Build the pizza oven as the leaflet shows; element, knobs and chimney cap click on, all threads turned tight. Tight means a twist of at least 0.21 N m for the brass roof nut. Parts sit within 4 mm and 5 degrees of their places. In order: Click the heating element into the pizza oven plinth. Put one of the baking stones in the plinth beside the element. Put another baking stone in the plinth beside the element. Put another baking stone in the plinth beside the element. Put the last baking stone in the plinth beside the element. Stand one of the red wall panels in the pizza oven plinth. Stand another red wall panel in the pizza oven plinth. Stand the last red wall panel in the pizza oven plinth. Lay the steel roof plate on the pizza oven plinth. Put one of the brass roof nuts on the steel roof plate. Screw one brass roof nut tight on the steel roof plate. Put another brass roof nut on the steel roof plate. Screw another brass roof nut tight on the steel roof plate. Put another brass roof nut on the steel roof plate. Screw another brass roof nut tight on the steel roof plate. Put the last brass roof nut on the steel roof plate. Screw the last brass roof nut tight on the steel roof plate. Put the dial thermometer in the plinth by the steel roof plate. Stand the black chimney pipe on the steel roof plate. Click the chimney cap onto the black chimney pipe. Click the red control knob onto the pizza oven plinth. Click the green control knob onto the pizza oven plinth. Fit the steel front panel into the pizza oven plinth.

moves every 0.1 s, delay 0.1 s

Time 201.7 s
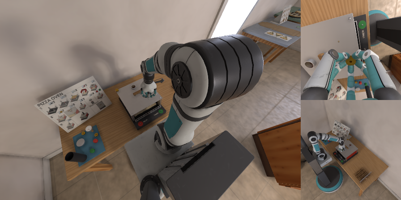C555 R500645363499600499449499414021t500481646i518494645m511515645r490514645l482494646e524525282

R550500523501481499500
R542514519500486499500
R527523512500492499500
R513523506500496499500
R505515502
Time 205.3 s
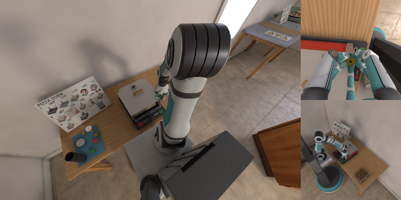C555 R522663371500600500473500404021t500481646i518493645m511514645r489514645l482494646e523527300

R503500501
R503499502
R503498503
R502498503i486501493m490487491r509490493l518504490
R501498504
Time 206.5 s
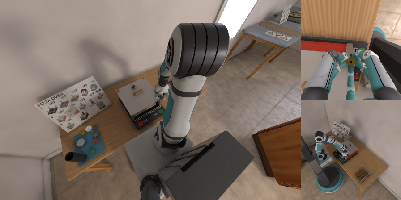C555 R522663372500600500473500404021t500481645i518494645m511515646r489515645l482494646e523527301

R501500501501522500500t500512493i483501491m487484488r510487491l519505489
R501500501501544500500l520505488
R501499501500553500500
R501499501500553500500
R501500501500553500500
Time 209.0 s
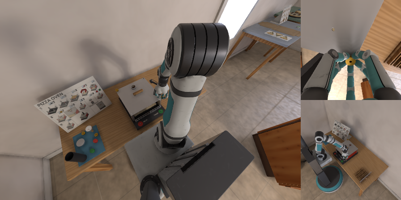C555 R522664372500600500599500489021t500481645i518494645m510515645r489514645l482493646e523527301

R500499500501553500500
R500500501500553500500t500512493i485502492m488486489r510489492l519505489
R500499501500553500500t500505498i493501497m494494496r504495497l509502496
R500499501500553500500t500499500i500500501m499500500r499500500l500499500
R500499501501539500500i501500500m500501500
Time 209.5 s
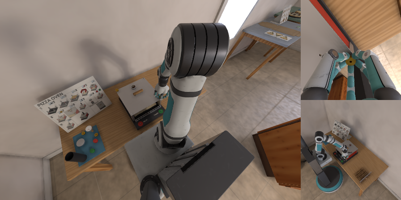C555 R522664372500600500546500411022t500481646i518494646m511515646r489515645l481494646e523527301

R500499501501518500500t500499500r499500500l499499500
Rt500499500i501499499m500500499
Rt500498500i502499499m500501499r499500499l498499500
Rr499500499
R501499500500487500500r499500499
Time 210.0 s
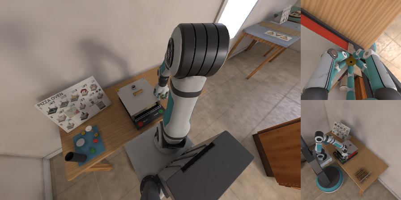C555 R522663372500600501522501403027t500478646i520493645m513517646r487517646l479493646e523527301

R501499500500466500500r499500499
R501499499500452500500
R500500499500447500500
R500500500500447500500
R501499500499447500500r501500500
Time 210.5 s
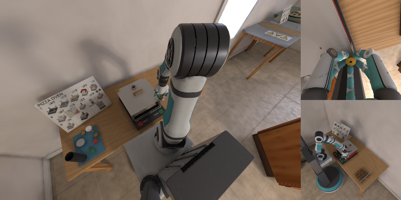C555 R522663372500600501581500442028t500478646i521493645m512518646r486517645l478492646e523527301

R501499500500448500500
R501500499500448500500
R500500499500447500500
R500500500500447500500t500499500i501500501m501501500r500501501l499500500
R501499500500448500500t500498500
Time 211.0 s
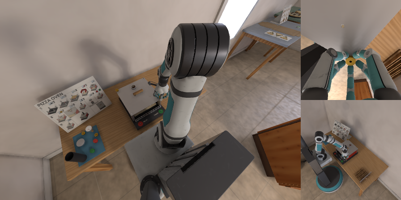C555 R522663372500600500594500535028t500478646i521493645m512518646r486517645l478492646e523527301

R501499500500448499500t500498501i502500501m502502501r499502501
R500499499500447500500l499500500
R500500499500447500500t500499501r499502501
R501500500500447500500
R501500500500447500500
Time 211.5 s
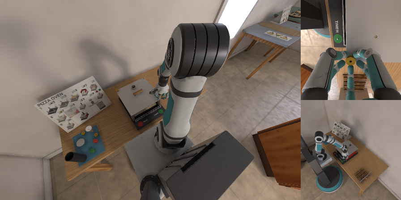C555 R522663372500600500533500594033t500475647i523493646m514520646r485519646l477492646e523527301

R501499500500448500500i501500501
R500499499500448499500
R500499499500447499500
R500500500500447500500
R501500500500448500500
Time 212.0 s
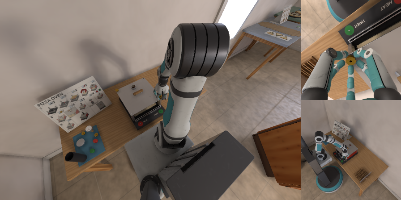C555 R522663372500600500432500574034t500475647i524493647m514520646r485520647l477492646e523527301

R501500500500448500500
R501499499500447500500
R501499500500447500500
R500499500500448500500
R500500500500448499500t500501500i499500500r501500500
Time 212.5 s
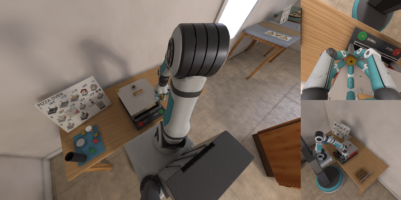C555 R522663372500600500401500485034t500475647i524493647m514520646r485520647l477492646e523527301

R500500499500447499500t500504500i495501500m498497500r503497500l503501500
R501500499500447500500t500505500m498496500r503496500l504502500
R501499499500447500500m498496500
R501499500500448500500t500503499i495502498m498497499r502496498l503501499
R500499500500475500500t500506497i490503495m494492495r506492495l508503496
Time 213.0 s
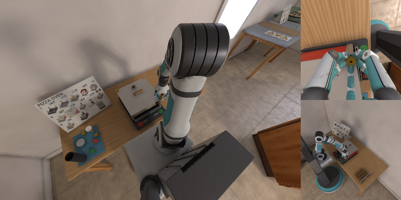C555 R522663372500600500457500409026t500480647i520493647m513517647r488517647l480494646e523527301

R500500500500517500500t500501500i498500499m499499500r501499500l501500500
R501500500500545500500t500499501
R501499500500553500500i499501500
R500500500501554500500m498499500r501499500l501500501
R500500500501554500500
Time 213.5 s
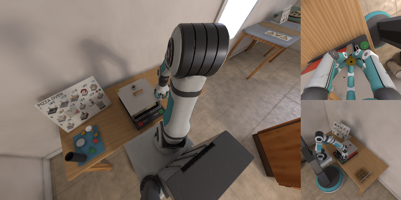C555 R522663372500600500420500439026t500480647i519493647m513517647r488517647l480494647e523527301

R500499500500554501500t500501499m497498499r501498499l501500500
R501499500500553501500i498502499m497498499
R501500500500553500500
R500500500500554500500r501498499
R500499500500554500500i498503498m497498498
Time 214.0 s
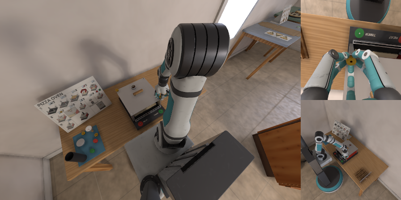C555 R522663372500600500406500534025t500480647i519492647m512516647r488516647l481494647e523527301

R500499500500554500500i498504498
R500499500500554501500r502498499
R501499500501553501500i497504498m498498498l501501499
R501500500500553500500
R501500500500554500500t500502500
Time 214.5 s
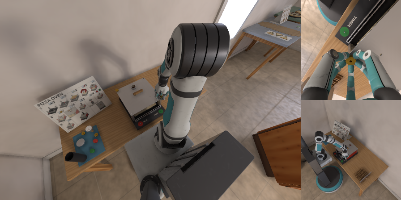C555 R522663372500600501468499595024t500479647i520495647m511516647r489516647l480494647e523527301

R501499500500554500500i496501499r501498499l502500499
R500499500500554500500t500502499l503500499
R500500500500553501500
R501500500501553501500t500503499
R501499500501554500500t500503499i497500499m498499500
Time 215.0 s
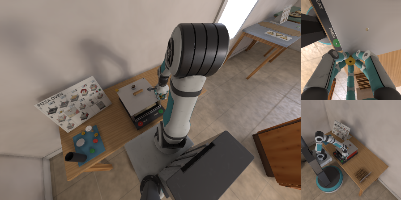C555 R522663372500600500569500572024t500479647i519495647m511516646r488516647l480494647e523527301

R500499500500554500500l504500498
R500500500500554500500
R500500500500554500500l505499498
R500499500500553501500t500503498
R500499500500553501500l506499498
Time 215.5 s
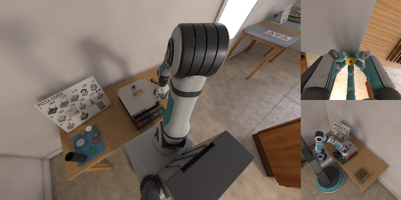C555 R522663372501600500600500490024t500480647i518495647m511516647r488516647l480494647e523527301

R500500500500554500500i497499498m499498499r502498498
R500500500500554500500t500500499i500498499m501501499r500500498l504499498
R500499500501554500500t500496499i503497499m503504499r498503498l500497498
R500499500501547500500t500495499i504496499r497503499l499497498
R501499500500527500500t500495500i505498500m502504499r497503499l497498499
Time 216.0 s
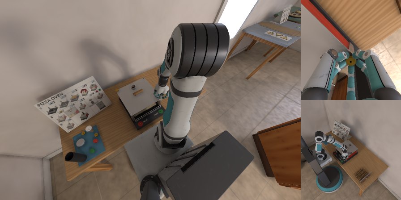C555 R522663372500600501538501407028t500479646i520493646m513518646r488518645l481492646e523527301

R501500500m501502500r498502501l496500501
Rt500499501i502501501m501501501
R500500499500500500500
hold
hold
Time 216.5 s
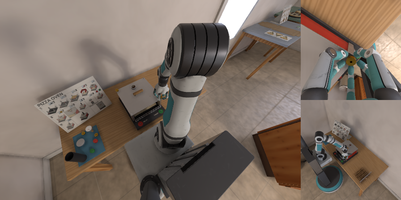C555 R522664372500600500523500403035t500475646i524492646m515521647r485521646l477492646e523527301

R501499500500478500500
R501499500500455500500l499500501
R501500500500447500500
R500500499500447500500
R500499499500446500500
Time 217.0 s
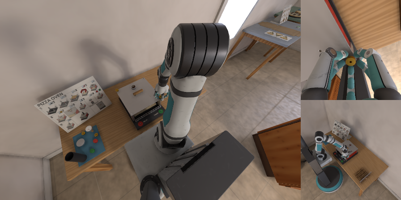C555 R522664372500600500575500434035t500475646i524493646m515521647r485521646l476492647e523527301

R501499499500446500500
R501500500500447500500
R501500500500447500500
R500499500500446500500
R500499500500446500500
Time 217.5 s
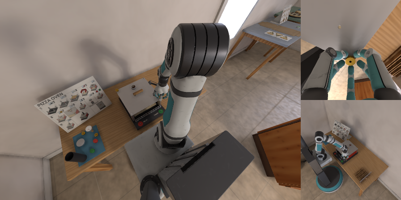C555 R522664372500600500598500518035t500475646i524493646m515521647r485521646l476492647e523527301

R500500500500447500500
R501500499500447499500
R501499499500446499500
R501499500500446500500
R501500500500447500500
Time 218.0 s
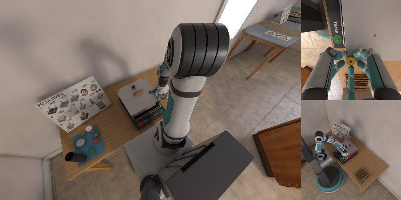C555 R522663372500600501529499596035t500475646i524493646m515521647r485521646l476492647e523527301

R500500500500447500500
R500499499500446500500
R501499500500446500500
R501500500500447499500
R500500500500447499500
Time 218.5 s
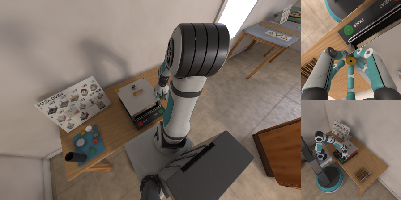C555 R522663372500600501435499576035t500475646i524493646m515521647r485521646l476492647e523527301

R500499499500446500500
R501499499500446500500
R501500499500447500500
R500500500500447499500
R500499500500446499500t500501500m499499500l502501500
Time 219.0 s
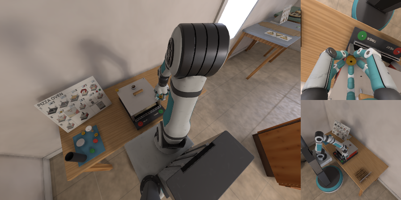C555 R522664372500600500401500488035t500475646i524493646m515521647r485521646l476492647e523527301

R500499500500446500500t500504500i496501500m497496500r502497501l505502500
R501499500500447500500t500505500
R501500499500447500500i496501500m497496500r502496500
R501500499500447500500t500502499i497501499m498497498r502497498l504502498
R501500500500474500500t500506496i490503495m494491494r506491494l511504494
